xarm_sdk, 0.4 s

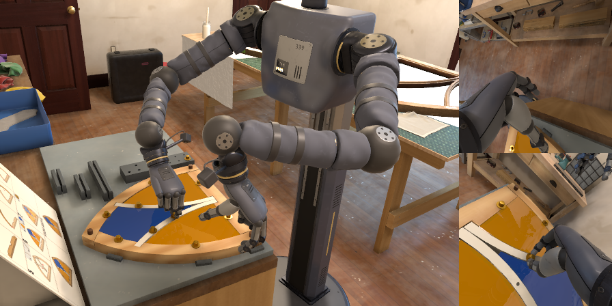R 519 -14 63, 1 4 -100, 12 99 4, 2, tips 15 34 124, 16 56 125, 7 45 62, -10 43 56, -22 42 51. L 583 290 202, 18 -29 -94, 49 -80 34, 84, tips 3 26 115, 21 -73 126, 2 -74 126, -10 -40 67, -22 -39 60. Base. Camera 1041 787 761, -58 -66 -47, -76 65 3
right.set_servo_cartesian([518.7, -14.0, 63.0, 177.6, 0.3, 172.8])
right.set_gripper_position(15)
right.move_thumb(15.4, 33.7, 124.0)
right.move_index(16.1, 55.9, 124.8)
right.move_middle(6.7, 44.7, 62.5)
right.move_ring(-9.8, 43.2, 56.0)
right.move_little(-22.1, 41.6, 50.6)
left.set_servo_cartesian([583.2, 289.5, 201.8, 160.1, -0.2, 31.6])
left.set_gripper_position(744)
left.move_thumb(3.3, 25.7, 115.5)
left.move_index(21.0, -73.0, 125.6)
left.move_middle(2.3, -73.8, 126.2)
left.move_ring(-9.8, -40.2, 66.6)
left.move_little(-21.7, -39.3, 59.6)
base.move(0.0, 0.0, 0.0)

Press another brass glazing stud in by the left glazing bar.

right.set_servo_cartesian([517.9, -14.9, 45.2, 178.0, 0.0, 172.9])
right.set_gripper_position(0)
right.move_thumb(15.6, 38.7, 123.0)
right.move_index(17.1, 51.2, 123.6)
right.move_middle(6.7, 44.7, 64.5)
right.move_ring(-9.8, 42.2, 57.0)
right.move_little(-21.6, 40.6, 52.2)
left.set_servo_cartesian([585.0, 290.0, 200.6, 160.1, -0.1, 31.6])
left.set_gripper_position(738)
left.move_thumb(2.6, 25.4, 115.1)
left.move_index(20.9, -72.8, 125.6)
left.move_middle(2.3, -73.6, 126.2)
left.move_ring(-9.9, -40.6, 66.3)
left.move_little(-21.2, -39.2, 58.9)
